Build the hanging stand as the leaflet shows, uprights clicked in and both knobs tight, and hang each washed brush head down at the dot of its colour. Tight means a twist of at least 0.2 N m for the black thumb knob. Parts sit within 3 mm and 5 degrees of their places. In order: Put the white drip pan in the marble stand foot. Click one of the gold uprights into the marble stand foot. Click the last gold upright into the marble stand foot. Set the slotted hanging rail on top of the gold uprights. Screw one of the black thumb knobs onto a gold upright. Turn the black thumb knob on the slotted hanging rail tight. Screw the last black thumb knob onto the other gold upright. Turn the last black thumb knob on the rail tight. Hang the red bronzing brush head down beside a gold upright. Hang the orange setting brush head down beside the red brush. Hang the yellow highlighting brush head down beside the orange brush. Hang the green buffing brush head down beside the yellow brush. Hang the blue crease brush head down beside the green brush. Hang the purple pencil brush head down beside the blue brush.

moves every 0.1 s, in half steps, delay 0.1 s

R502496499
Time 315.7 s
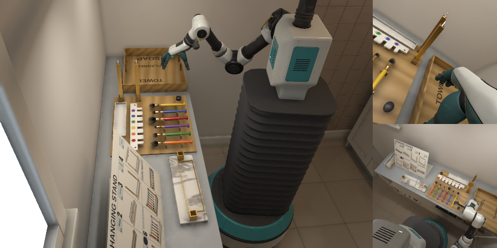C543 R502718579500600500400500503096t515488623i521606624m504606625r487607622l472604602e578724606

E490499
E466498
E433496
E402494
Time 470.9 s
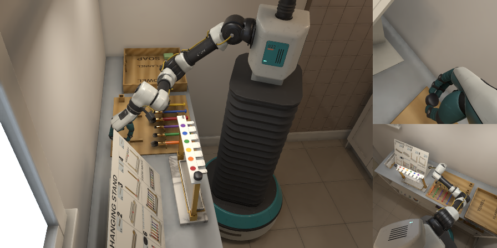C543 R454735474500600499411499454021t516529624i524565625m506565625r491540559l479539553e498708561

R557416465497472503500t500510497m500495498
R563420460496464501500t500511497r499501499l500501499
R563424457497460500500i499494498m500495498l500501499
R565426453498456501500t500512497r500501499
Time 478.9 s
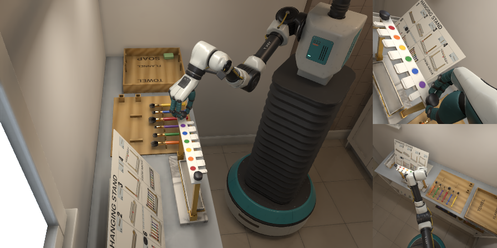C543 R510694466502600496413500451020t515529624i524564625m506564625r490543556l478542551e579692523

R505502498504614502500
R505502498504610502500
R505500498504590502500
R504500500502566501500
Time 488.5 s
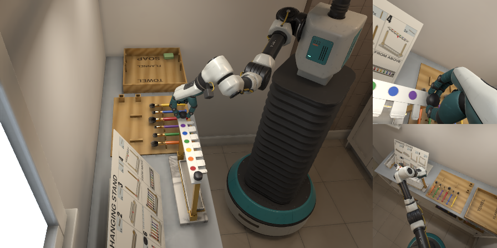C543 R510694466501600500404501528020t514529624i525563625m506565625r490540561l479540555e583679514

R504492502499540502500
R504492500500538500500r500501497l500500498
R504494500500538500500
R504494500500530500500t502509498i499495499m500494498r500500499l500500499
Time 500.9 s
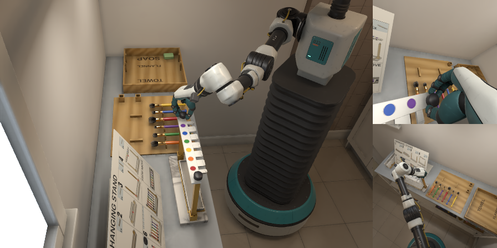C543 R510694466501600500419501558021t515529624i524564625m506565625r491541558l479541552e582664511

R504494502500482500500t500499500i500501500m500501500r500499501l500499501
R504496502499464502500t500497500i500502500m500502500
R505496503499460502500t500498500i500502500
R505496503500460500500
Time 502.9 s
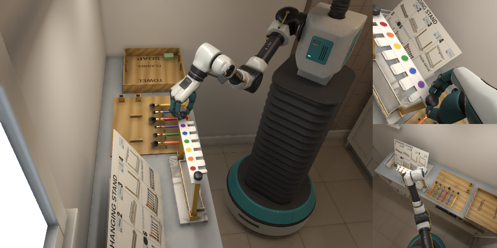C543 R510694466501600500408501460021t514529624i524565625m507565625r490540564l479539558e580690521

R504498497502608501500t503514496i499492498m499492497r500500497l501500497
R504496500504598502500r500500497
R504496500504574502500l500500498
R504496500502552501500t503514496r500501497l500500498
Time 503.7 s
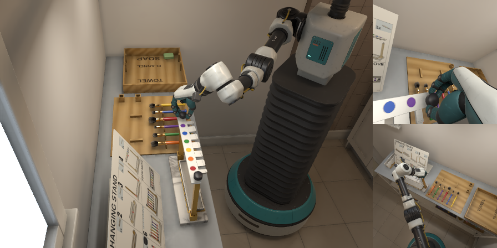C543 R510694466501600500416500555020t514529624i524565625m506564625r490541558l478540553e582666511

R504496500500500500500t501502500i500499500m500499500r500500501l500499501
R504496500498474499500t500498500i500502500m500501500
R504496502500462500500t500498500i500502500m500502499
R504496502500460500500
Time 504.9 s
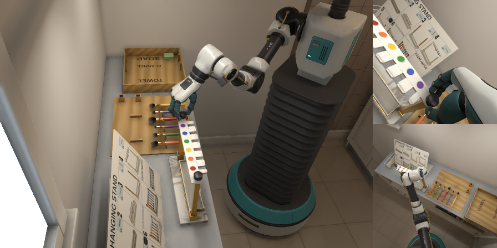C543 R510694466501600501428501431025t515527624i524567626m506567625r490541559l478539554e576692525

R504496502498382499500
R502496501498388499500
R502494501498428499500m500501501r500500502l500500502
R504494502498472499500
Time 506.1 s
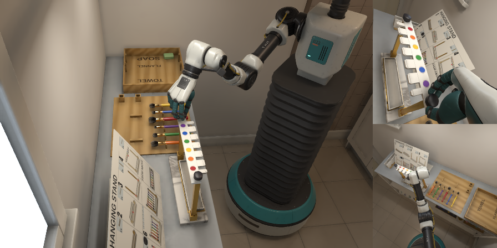C543 R510694466501600500428501431022t514528625i524564626m506565626r490540566l478539559e576692525

R504498500502618501500l501501497
R504496500504612502500i499491498m500492497r500500497
R504496500504606502500r500500497l501501498
R504496500502588501500r500500497l500500498
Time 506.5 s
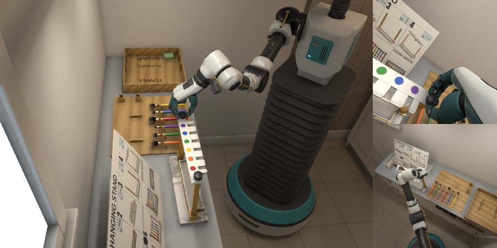C543 R510694466501600499400501508020t514529624i525564626m507565625r490540562l479540556e583684516

R504496500502560501500
R504496502502544501500r500500497l500500498
R504496502502540501500t502510497i498494498m499494498l500501498
R504496500500540500500r500501497l500501498
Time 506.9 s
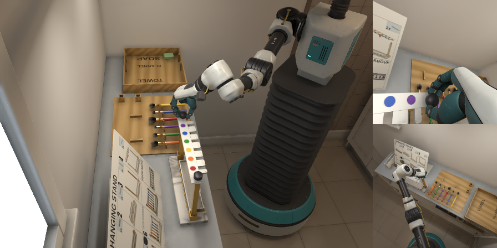C543 R510694466500600500411500545020t514529624i525564626m506565625r491540559l479540553e582673512

R504496500500538500500t502509498i498495499m500495499
R504496500500516500500t501504499i500497499m500498499r499500500
R504496500500484500500t500499500i501500500m501500500r500499501l500499501
R504496502500466500500t500498500i501502500m500502500
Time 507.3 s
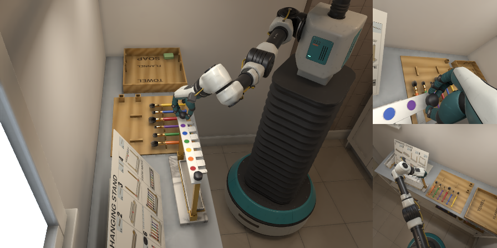C543 R510694466500600500416500554022t515528624i525565626m506565626r490540558l478541552e582667511

R504496502500460500500t500497500i500502500m500503500
R504496502500460500500
R504498502500460500500t500499500i500501500
R504498502500444500500m500500499
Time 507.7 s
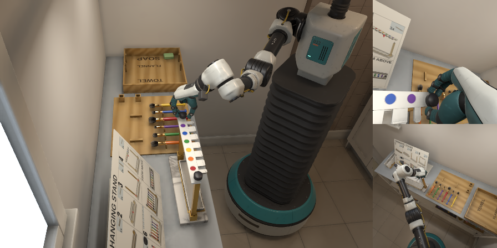C543 R510694466501600500404501527027t515525624i525567626m506568626r491540558l478540553e583679514

R504496502500418500500t500501500i500502500m500499500r500500502l501500502
R504496502498400499500
R501496503498390499500
R502496501499386502500r500500502l500500501
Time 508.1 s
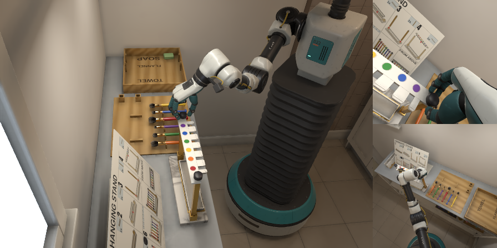C543 R510694466501600500409501458027t515526624i525569626m506568626r491540560l479540555e580690521

R502496501499382502500l500500502
R504496502498382499500i499499500r500500502
R504494502498384499500r500500502l500500502
R504496502498426499500t500504501i499493500m500495500r499501504l500499503
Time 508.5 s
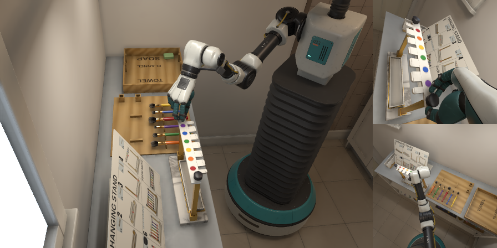C543 R510694466500600501474501403026t515526624i524568626m506567626r491540563l479540557e568688530

R504496502499518497500l500499503
R505496498501590498500t500505500i500493500m500497500
R507498499500616500500t501505498i499497498m500497498
R504498500502618501500t503511496i499496498m500495497r500500497l500501498
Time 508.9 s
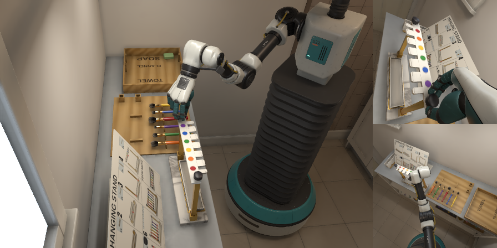C543 R511694466501600500436500424022t513528625i524563626m506566626r490540566l478539560e574692526

R502498501502618501500t504515495i499494497m500492496l501500497
R502496501502616501500t503514496l501501497
R504494502502610501500r500500497l501501498
R504494500504600502500l501501498
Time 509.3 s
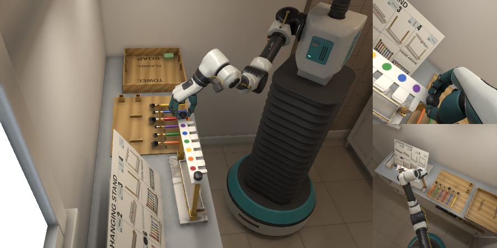C543 R510694466501600499400501498020t515529624i524564625m507565625r490540562l479540556e583686517

R504494502504576502500r500500497l500500498
R504494502502552501500
R504494502500542500500r500501497l500500498
R504494502500540500500
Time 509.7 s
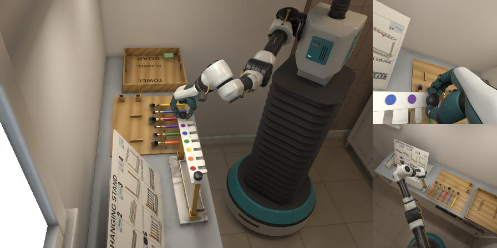C543 R510694466501600500409501542020t515529624i524563625m507565625r490540559l479540554e582674513

R504494500500538500500
R504494500500528500500t501509498i499496499m500495499r500500499l500500499
R505494503500500500500t500502500i500499500m500499500r500500501l500500501
R505494503500474500500t500498500i500502500m500501500l500500501
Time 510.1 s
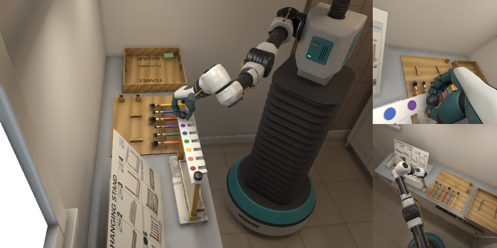C543 R510694466501600500419501559021t514529624i524564625m507566625r490541558l478540553e582664511

R505496503500462500500t500498500i500502500m500502500r500500501
R504496502500460500500
R504496502500460500500
R504496500500454500500m500499500
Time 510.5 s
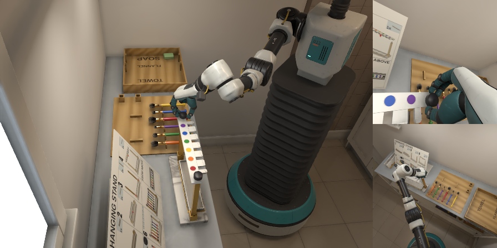C543 R510694466501600500405501531025t515527624i525566625m507568626r490541559l478540554e583678513

R504498500500430500500
R502498501500408500500
R503498504497396501500m500499499
R504496502497386501500
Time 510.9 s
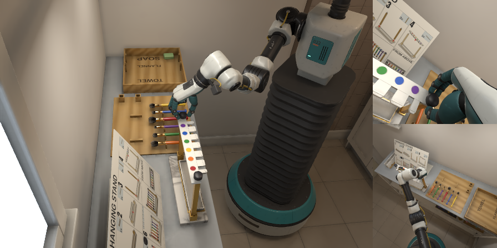C543 R510694466501600500405501468025t515527624i525566625m507567625r490541559l478540554e581690520

R502496501500384500500
R502496501500384500500
R504496502498384499500
R504494502498392499500t500504500i499495500m500496500r500499507l501499506
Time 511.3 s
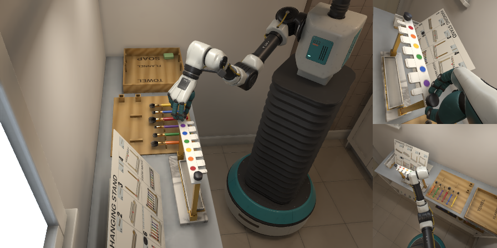C543 R510694466500600501464501407025t515526624i525566625m507567625r490541559l478540554e569689529

R504494502498472499500t500505500
R504496500498562499500t500502500i499495500m500501500
R507498499501606498500t501504499i499497499m500499499l500500501
R504498500501618498500t502510497i499496498m499496498r500501498l500500498
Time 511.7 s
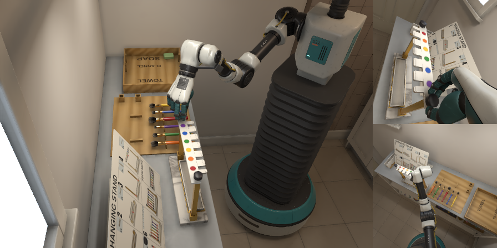C543 R511694466501600500445501417023t514527625i524564626m507566625r490540566l479539560e573691527

R502498501502618501500t503515496i499494498m499492498r500500497
R501498503502620501500t502513496i499494498m499492497r500500497l501500497
R501496503502614501500i499493498m500491497r500500497
R501496503504606502500r500500497l501501498
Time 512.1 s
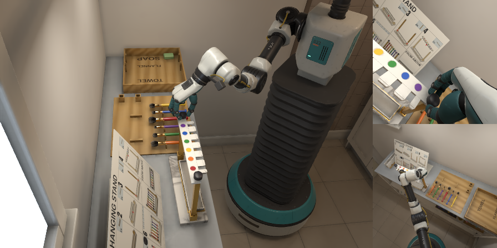C543 R511694466501600499401501489020t516530624i524563625m506566625r490540562l479539557e583687518

R504496502504586502500r500500497l500500498
R505496503502560501500r500500497l500500498
R504496505500544500500
R505496503500540500500t499513497m500493498r500501497l500501498
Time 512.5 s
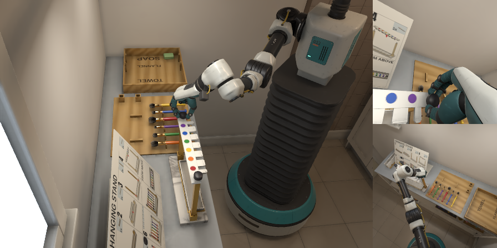C543 R510694466500600500408500539020t516529624i524563625m506565625r490540559l479540554e583676513

R504496502501540498500
R504496502501538498500t499512497i498495498m500494498
R505496503500514500500t500505499i499498500m500497499r500500501
R507496504500484500500t501500500i500501500m499500500r500499501l500499501
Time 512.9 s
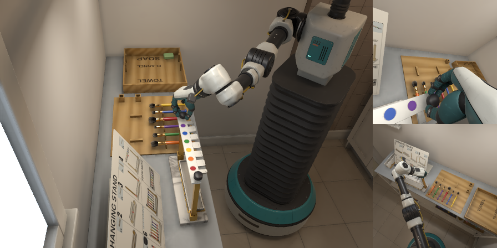C543 R510694466500600500419500559021t515529624i524563625m507566625r490541557l479541553e582664511

R507496504500466500500t501498500i501502500m500502500
R505496503498460499500
R505496503500458500500
R504496502500458500500m500500499
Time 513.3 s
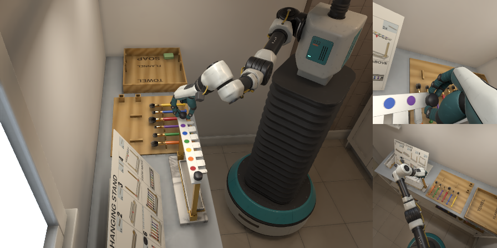C543 R510694466500600500406500535025t517527624i525566625m507567625r491540558l478540553e583677513

R503498499500442500500m500499500
R503498499498418499500i499499500
R504498500498400499500
R504496502500390500500
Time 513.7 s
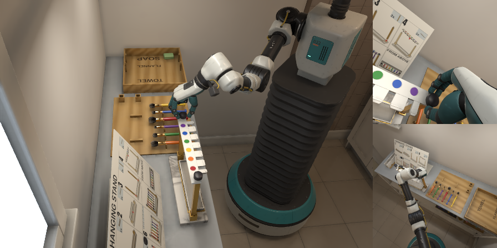C543 R510694466501600500402501478024t516527624i524566625m507567625r491540558l478540553e582689519

R504496502500384500500
R504496502498382499500
R502496501498384499500
R502496501498384499500
